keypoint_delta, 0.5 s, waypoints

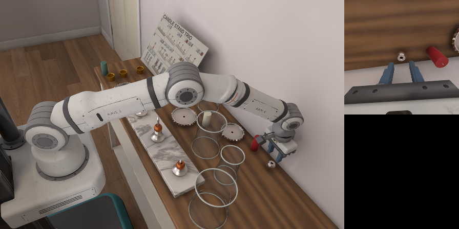R 436 776 594, 16 98 7, -41 0 91, 37. Base. Camera 865, 4 70 71, 100 -6 0

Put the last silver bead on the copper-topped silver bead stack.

R513519501505498504503498503
